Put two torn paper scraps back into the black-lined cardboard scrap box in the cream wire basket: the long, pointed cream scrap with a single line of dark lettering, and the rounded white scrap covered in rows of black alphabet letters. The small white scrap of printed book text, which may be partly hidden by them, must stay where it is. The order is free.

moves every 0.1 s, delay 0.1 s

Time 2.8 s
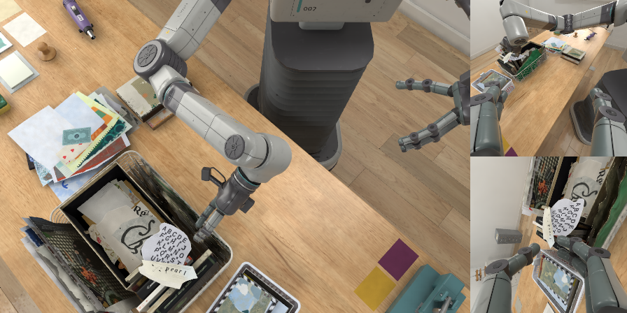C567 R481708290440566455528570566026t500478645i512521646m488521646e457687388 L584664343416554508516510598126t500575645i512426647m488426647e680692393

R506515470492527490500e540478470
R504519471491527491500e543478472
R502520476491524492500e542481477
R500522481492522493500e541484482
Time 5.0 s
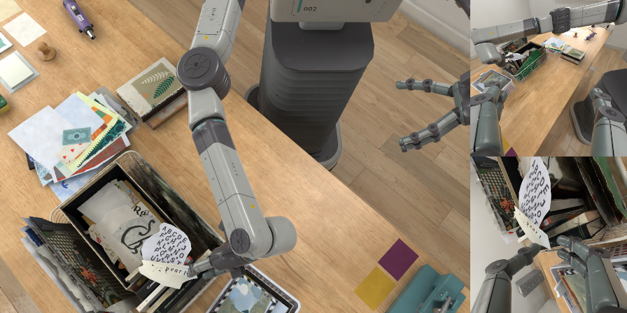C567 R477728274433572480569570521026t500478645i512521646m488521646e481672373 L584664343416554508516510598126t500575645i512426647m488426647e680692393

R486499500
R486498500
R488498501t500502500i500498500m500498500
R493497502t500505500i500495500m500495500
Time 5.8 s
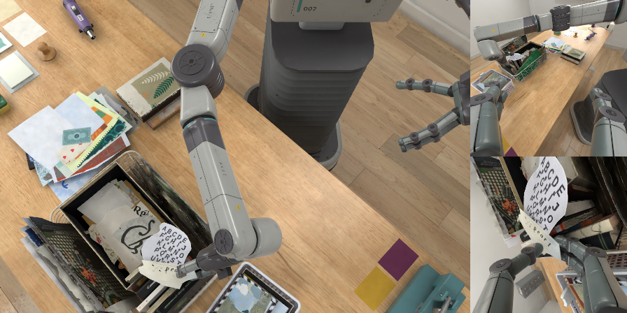C567 R472727273434572479569570521014t500484645i512515646m488515646e478671374 L584664343416554508516510598126t500575645i512426647m488426647e680692393

R502496502t500505500i500495500m500495500
R502496502t500505500i500495500m500495500
R502496502t500505500i500495500m500495500
R502495502t500505500i500495500m500495500
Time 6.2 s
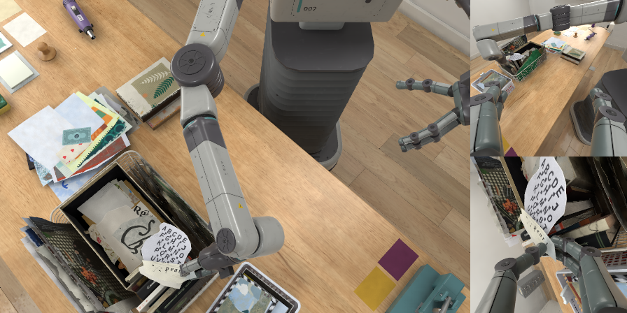C567 R472726273434572479569570521002t500490645i512509647m488509647e478671374 L584664343416554508516510598126t500575645i512426647m488426647e680692393

R502496503t500505500i500495500m500495500
R502496503t500505500i500495500m500495500
R501496502t500505500i500495500m500495500
R501494502t500505499i500494499m500494499
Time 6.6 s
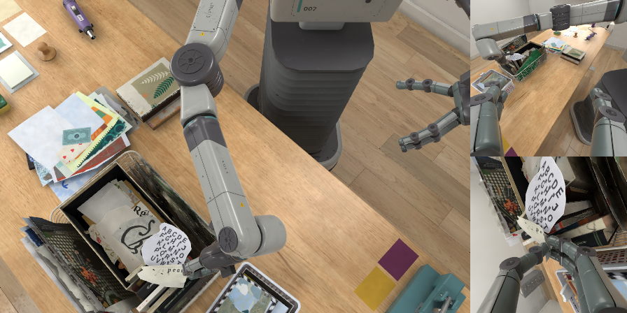C567 R473725274434572479569570521000t500494647i512506648m488506648e478670374 L584663344416554508516510598126t500575645i512426647m488426647e680692393

R501491502i500496498m500496498
R500486502t500506498i500495498m500495498
R500482502
R500479502
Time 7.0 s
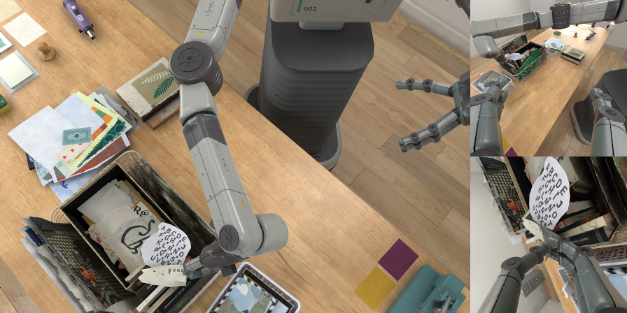C567 R474720274434572479569570521000t500494647i512506648m488506648e477668374 L584664343416554508516510598126t500575645i512426647m488426647e680692393

R500479502
R500486501
hold
R500498502
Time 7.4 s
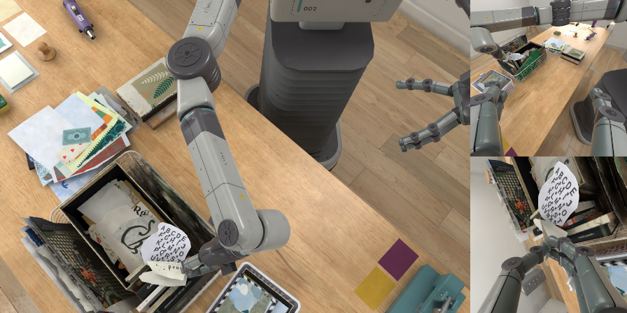C567 R474715274434572479569569521000t500494647i512506648m488506648e477666374 L584663344416554508516510598126t500575645i512426647m488426647e680692393

hold
hold
R495493506
R488488510500499500500e485493505
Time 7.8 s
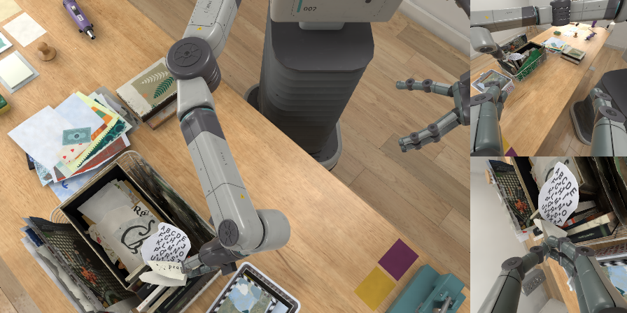C567 R473714274434572479569570521000t500494647i512506648m488506648e475666374 L585664343416554508516510598126t500575645i512426647m488426647e680692393

R479486517501491499500
R473488523502482499500
R469491527503478499500
R469494527503477498500
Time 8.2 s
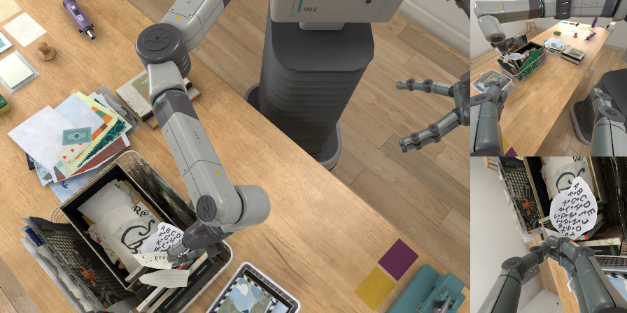C567 R463710283440573467563568537000t500494647i512506648m488506648e453663385 L584663344416554508516510598126t500575645i512426647m488426647e681692393

R470496526503477498500
R471497525503477499500
R469499526503476499500
R469500526502476499500
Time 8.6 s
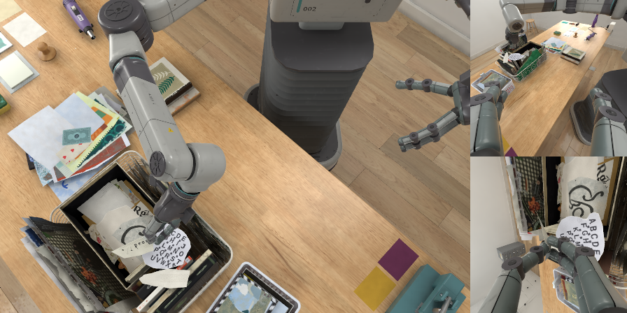C567 R451709293455576452547565559000t500494647i512505648m488506648e433664405 L584664343416554508516510598126t500575645i512426647m488426647e680692393

R469502526502477498500
R470504526503477498500
R471505525502477499500
R471509524502476499500
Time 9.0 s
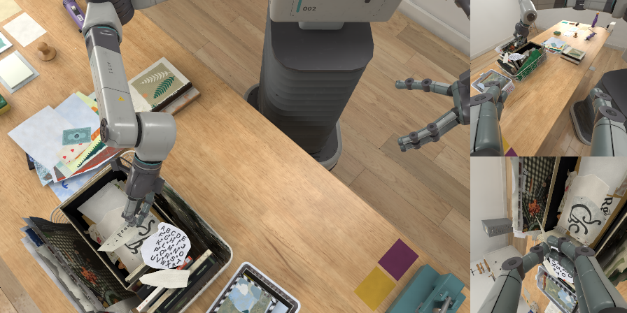C567 R438711303475578443526562574000t500494647i512505648m488505648e422663426 L584663344416554508516510598126t500575645i512426647m488426647e680692393

R473513523503476499500
R474517521503476499500
R478522518502477498500
R481526516502477498500
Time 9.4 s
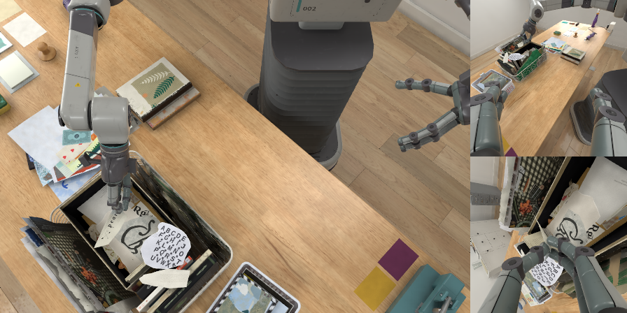C567 R427719312497581441500559581000t500494647i512505648m488505648e419663440 L584663344416554508516510598126t500575645i512426647m488426647e680692393

R487530512502476499500
R491533508502476499500
R495535504501476499500
R497535502501477499500
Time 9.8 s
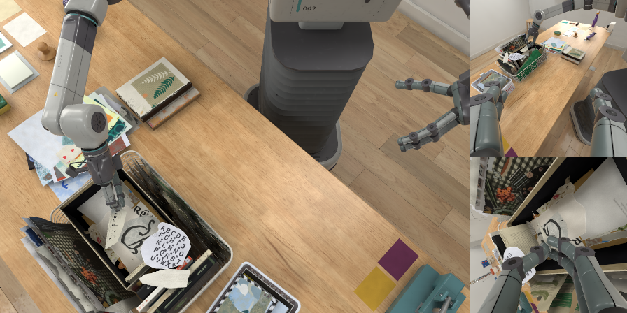C567 R423734315518582446473557578000t500494647i512505648m488505648e419666439 L584663344416554508516510598126t500575645i512426647m488426647e680692393

R499531502501482500500
R500527502501488500500
R501521502500494500500
R502514501
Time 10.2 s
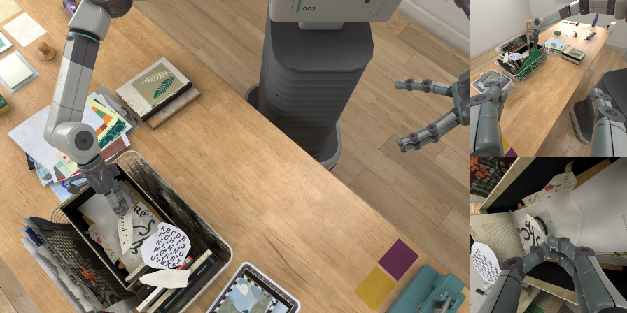C567 R423747316529583452459556572000t500494647i512505648m488505648e421671434 L584663343416554508516510598126t500575645i512426647m488426647e680692393

R501505501
hold
R501498501
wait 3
R502498500
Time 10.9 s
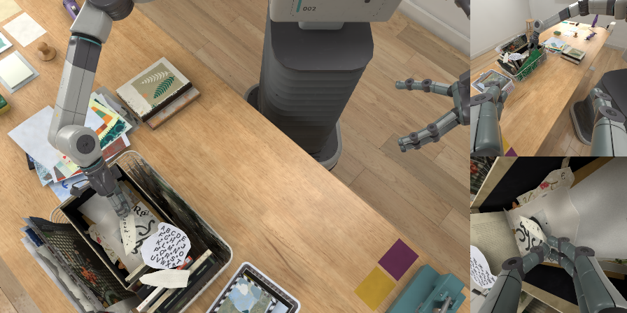C567 R423749316529583452459556572000t500494647i512505648m488505648e421672434 L584664343416554508516510598126t500575645i512426647m488426647e680692393

R503497500
hold
hold
hold
R500500502t500503498i500497499m500497499
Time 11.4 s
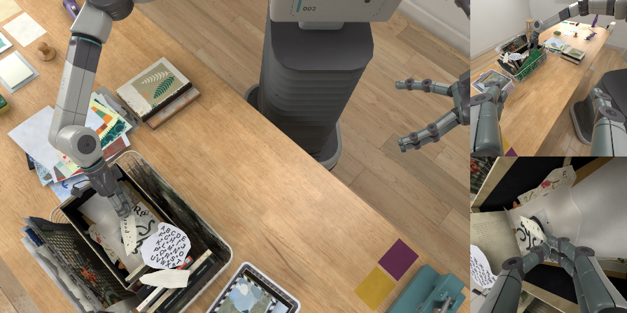C567 R423748315529583452459556572000t500494647i512505648m488505648e421672433 L584663343416554508516510598126t500575645i512426647m488426647e680692393

R500501503t500496499i500504499m500504499
R499501504t500487499i500512499m500512499
R499499505t500485499i500515499m500515499
R499497507
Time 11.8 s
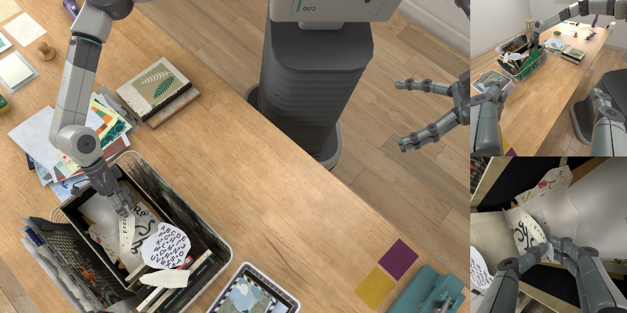C567 R422749317529583452459556572012t500485646i512514647m488514647e421672434 L584663343416554508516510598126t500575645i512426647m488426647e680692393

R498495509
R496491511
R497487511500499500500t500498500i500502500m500502500
R500481506499497499500t500496500i500504500m500504500
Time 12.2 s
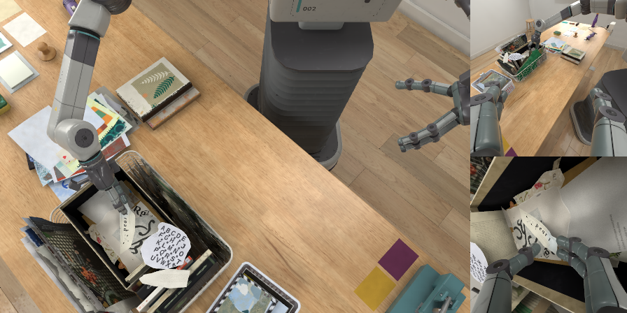C567 R421747321529583452459556572025t500479646i512520647m488520646e419670438 L584663344416554508516510598126t500575645i512426647m488426647e680692393

R503474499498494498500
R511468488496491497500
R518466479495488496500e505502480
R525472472495487496500
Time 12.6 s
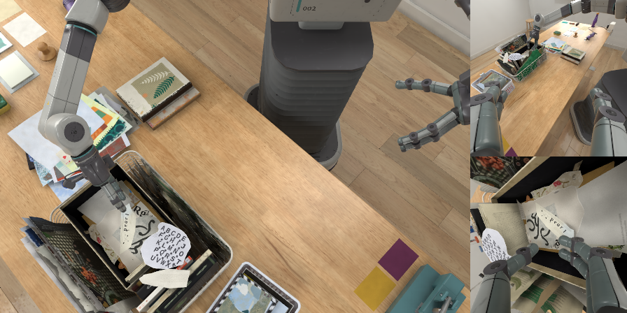C567 R425735316538579452452562563032t500475646i512524647m488524647e420669435 L584663344416554508516510598126t500575645i512426647m488426647e680692393

R528479468495488496500
R529489469495489496500
R525493472495490496500
R520496479496492497500
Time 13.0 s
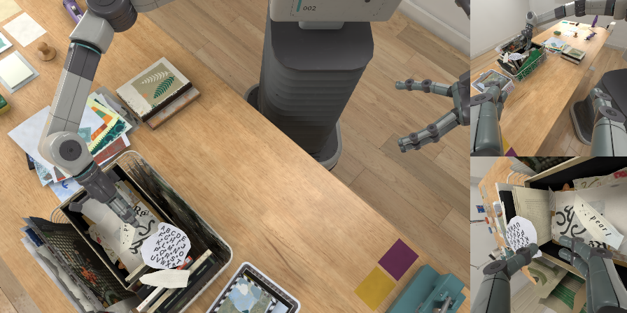C567 R436729303551573454447569550032t500475646i512524647m488524647e425674422 L584664343416554508516510598126t500575645i512426647m488426647e680692393

R514497486497495499500
R507497494499498500500
hold
hold
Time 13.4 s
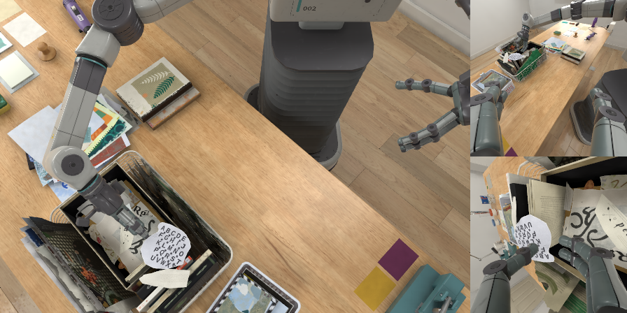C567 R440729298554571455445570546032t500475646i512524647m488524647e428675417 L584663344416554508516510598126t500575645i512426647m488426647e680692393

hold
hold
R505504497499499500500
R509509493
R511510492
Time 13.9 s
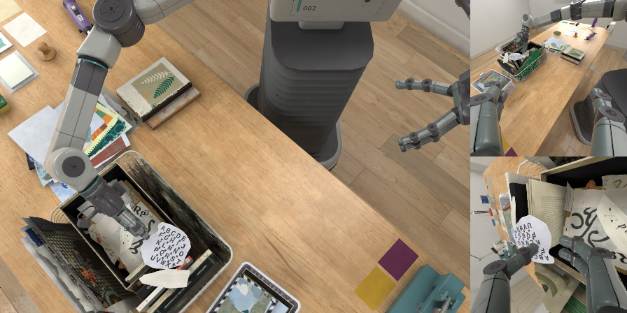C567 R442731297555571455445571545032t500475646i512524647m488524647e429677415 L584663344416554508516510598126t500575645i512426647m488426647e680692393

R510506493500499500500
R511502493
R512498493
R511497493
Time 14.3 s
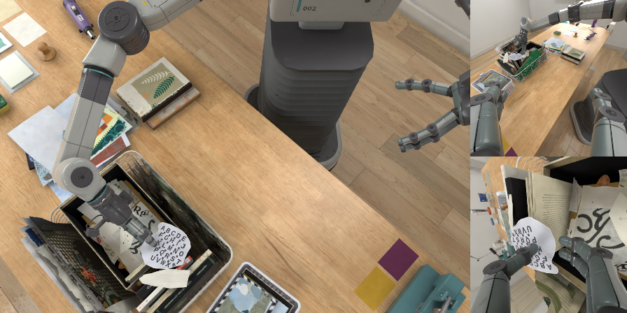C567 R446733293555571456445571544032t500475646i512524647m488524647e432678411 L584663343416554508516510598126t500575645i512426647m488426647e680692393

R510497494t500503500i500497500m500497500
R506497497500500499500t500505500i500495500m500495500
R502495500t500505500
R499494503501501499500t500505500i500495500m500495500
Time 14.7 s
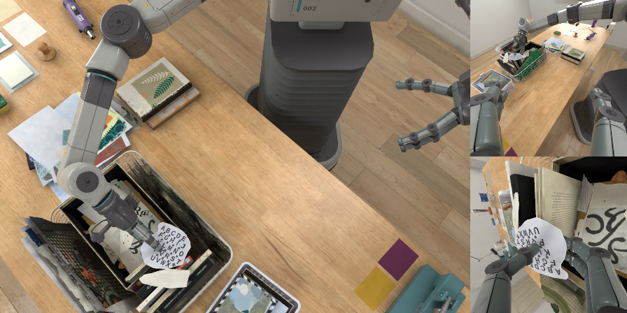C567 R448733291556570456446571544024t500479646i512520647m488520647e433678410 L584664343416554508516510598126t500575645i512426647m488426647e680692393

R499494503502500499500t500505500i500495500m500495500
R499495503502500499500t500505500i500495500m500495500
R499494503501500499500t500505500i500495500m500495500
R498494504501500499500t500505500i500495500m500495500
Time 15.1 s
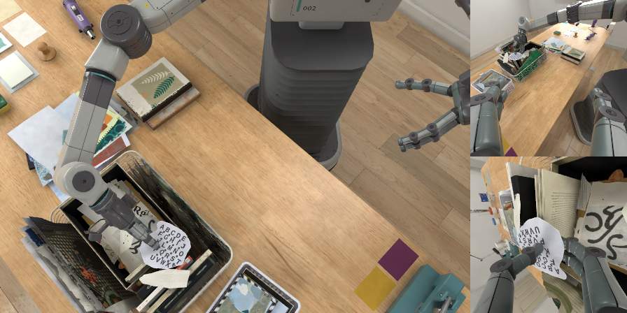C567 R447731292557570458447571546013t500485646i512515647m488515647e433678409 L584663343416554508516510598126t500575645i512426647m488426647e680692393

R498494504501500499500t500505500i500495500m500495500
R498494504501500499500t500505500i500495500m500495500
R498494504501500499500t500505500i500495500m500495500
R498494504502500499500t500505500i500495500m500495500
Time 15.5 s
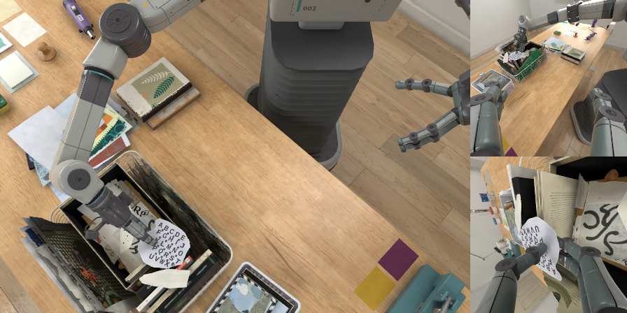C567 R446730293558570459448571548002t500491646i512509647m488509647e432677410 L584663344416554508516510598126t500575645i512426647m488426647e680692393

R498494505t500505500i500495500m500495500
R498494505501500499500t500505500i500495500m500495500
R497494506501500499500t500505500i500494500m500494500
R498493507t500502499i500498499m500498499
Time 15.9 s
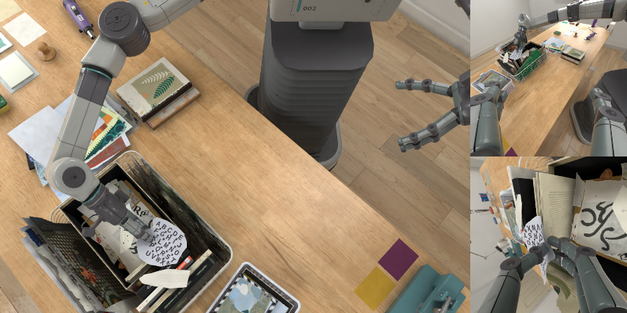C567 R445728295559570460449571549000t500494647i512505648m488506648e432677410 L584663343416554508516510598126t500575645i512426647m488426647e680692393

R499492508t500505498i500496498m500495498
R499491508t500506498i500496498
R498490509t500506498
R499489510
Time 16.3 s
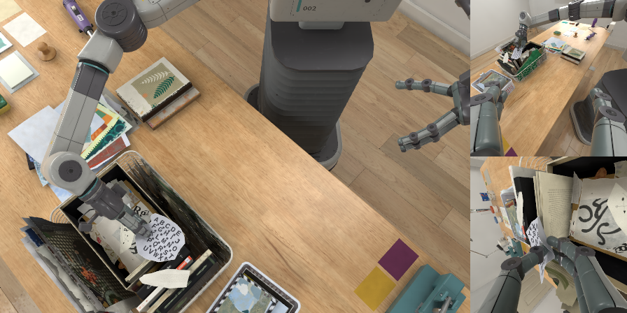C567 R444725298559570460449571549000t500495647i512505647m488506648e430675413 L584663344416554508516510598126t500575645i512426647m488426647e680692393

R499489510
R501492506
R501496503
hold
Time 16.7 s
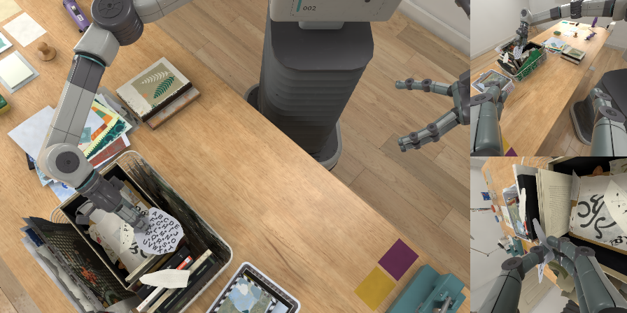C567 R443722300559570460449571549000t500495647i512505647m488506648e428674416 L584663344416554508516510598126t500575645i512426647m488426647e680692393

hold
R496496505
R490494510
R483493513501503502500
R477496513502507504500
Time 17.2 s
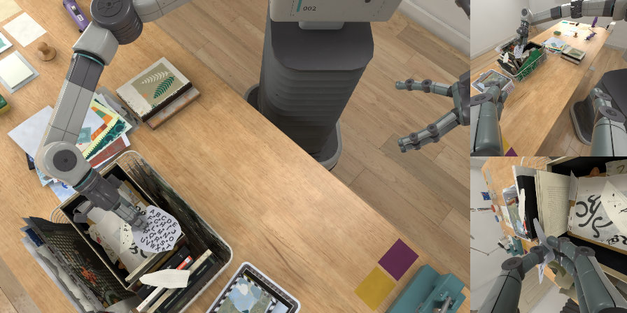C567 R440722302559570460449570550000t500495647i512505647m488506648e426673419 L584664343416554508516510598126t500575645i512426647m488426647e680692393

R475502509502508505500
R477509505503508505500
R481516502503509505500
R485521500503509505500
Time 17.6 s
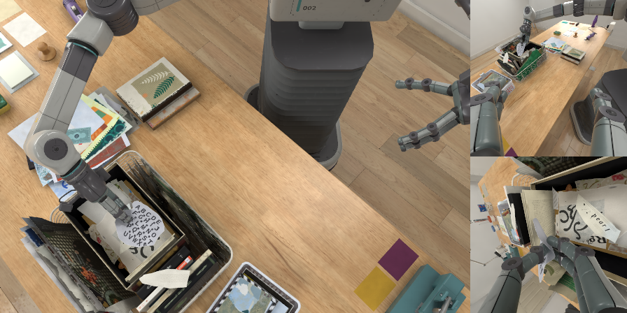C567 R429724305549576457451565558000t500495647i512505647m488506648e425672422 L584663344416554508516510598126t500575645i512426647m488426647e680692393

R489524500502509506500
R493525500502509506500
R495526502502509506500e500501499
R497526504502509505500
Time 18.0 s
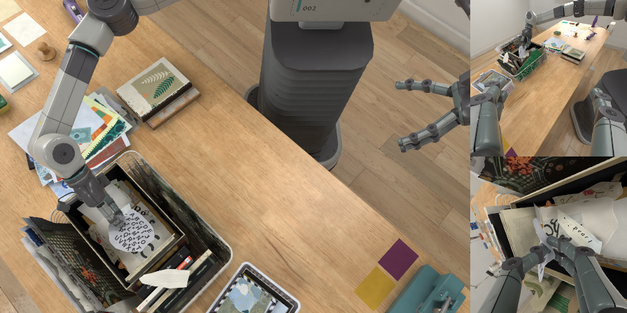C567 R424736305537581454454559567000t500495647i512505647m488506648e425673423 L584663343416554508516510598126t500575645i512426647m488426647e680692393

R497522506502507504500
R498521507502505503500
R498514506
R499510505
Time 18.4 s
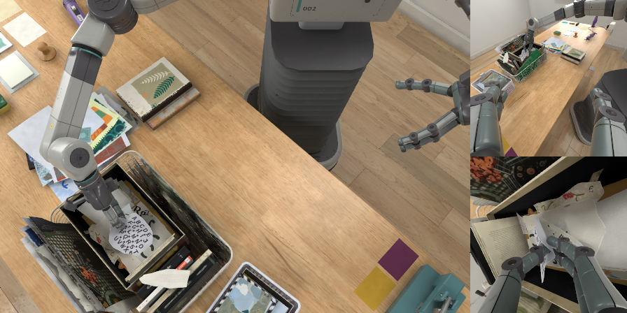C567 R423746307528584454458554573000t500495647i512505647m488506648e424674424 L584663344416554508516510598126t500575645i512426647m488426647e680692393

R499503503
R501500502
hold
hold
R500499502t500505498
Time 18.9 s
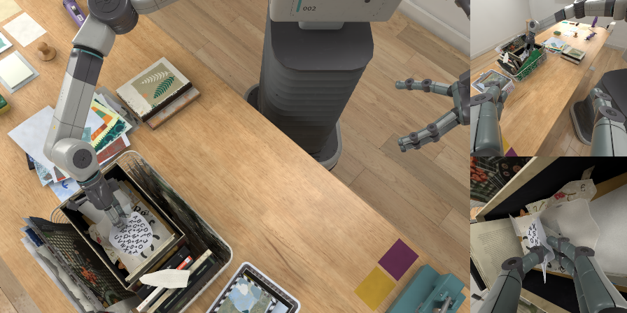C567 R422748307528584453458554573000t500495647i512505647m488506648e424674424 L584663343416554508516510598126t500575645i512426647m488426647e680692393

R499501504t500500498i500501499m500499498
R499501505t500491499i500509499m500508499
R498499506t500485499i500515499m500513499
R497496508t500486500i500514500m500513500
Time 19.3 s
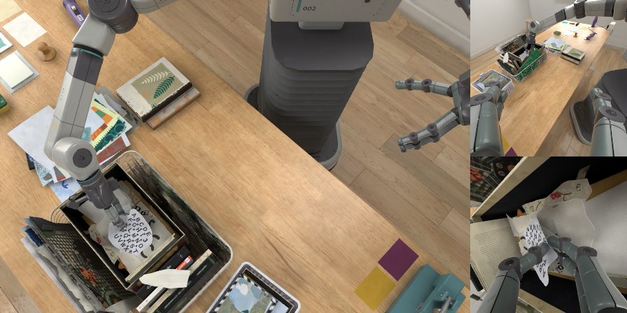C567 R421749309528584454458554573007t500488646i512511646m488511647e424674426 L584664343416554508516510598126t500575645i512426647m488426647e680692393

R495494511
R495491512
R495488512
R497480508
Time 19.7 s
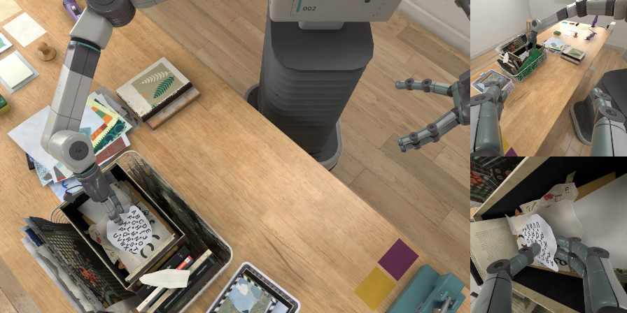C567 R419747313528584453458554573024t500479646i512520647m488519647e422672430 L584663344416554508516510598126t500575645i512426647m488426647e680692393

R500471504
R502457501
R502448502t500498500i500502500m500503500
R503445505t500492500i500508500m500508500
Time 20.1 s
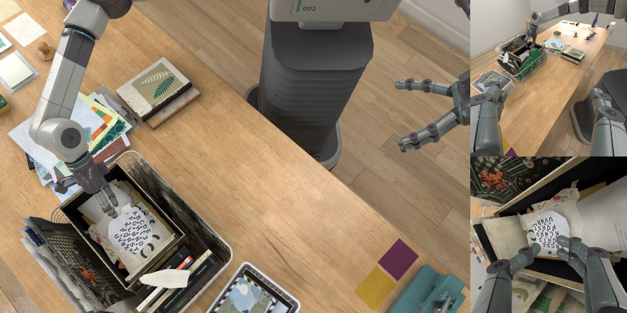C567 R419731314528584453458554573025t500479646i512521647m488520647e420667434 L584663343416554508516510598126t500575645i512426647m488426647e680692393

R505445508t500487500i500513500m500513500
R509447514i500511500
R512451522
R518459531
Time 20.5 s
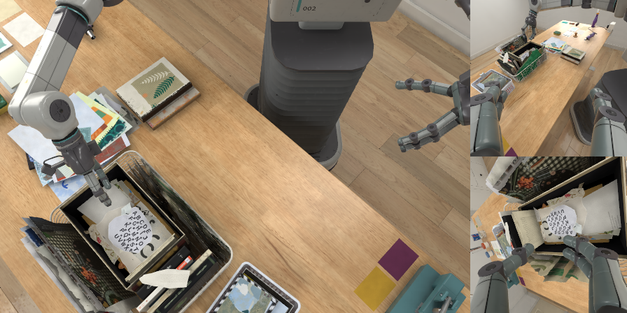C567 R422709320528584453458554573049t500466646i512532647m488532647e418662441 L584664343416554508516510598126t500575645i512426647m488426647e680692393

R522469537
R523479539
R521487535
R517493527e500497521
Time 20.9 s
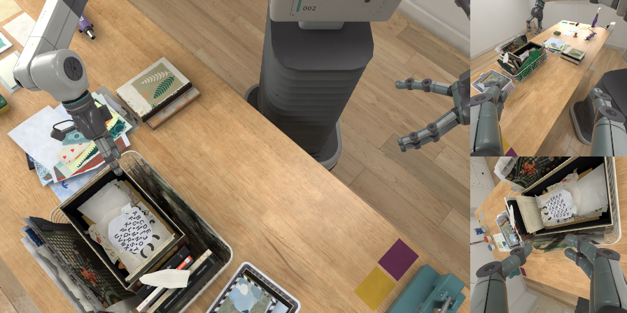C567 R431699335527584453458554573050t500466646i512533647m488533647e417658457 L584663344416554508516510598126t500575645i512426647m488426647e680692393

R512496519e500502514
R507497510e500503508
R503498504
hold
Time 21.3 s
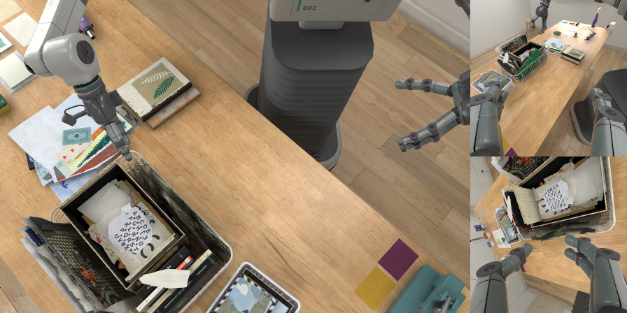C567 R434699340528584453458554573051t500466646i512533647m488533647e418658461 L584663343416554508516510598126t500575645i512426647m488426647e680692393

hold
hold
hold
hold
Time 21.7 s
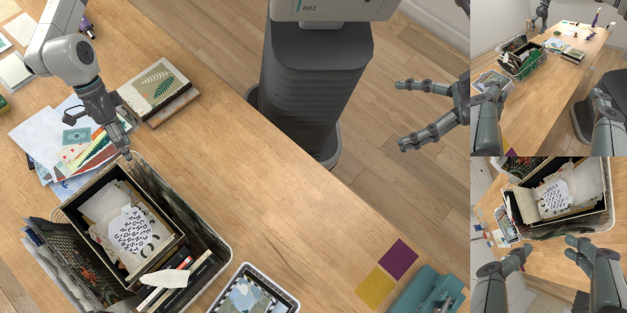C567 R434699340528584454458554573051t500466646i512533647m488533647e418658461 L584663343416554508516510598126t500575645i512426647m488426647e680692393

hold
hold
hold
hold
